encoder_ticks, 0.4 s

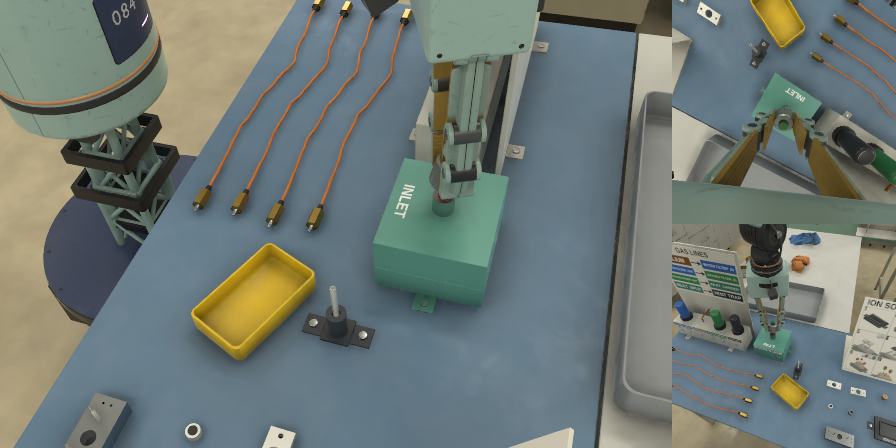R joints 24 40 107 0 32 -47, 713 -308 151, 1 -1 -100, -39 92 -1, 36. Torso joints 165. Camera 785 -800 646, -25 59 -76, 95 30 -7
2324,2505,3266,2046,2416,1512,36,165

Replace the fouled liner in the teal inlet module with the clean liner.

2336,2490,3301,2050,2315,1759,27,165
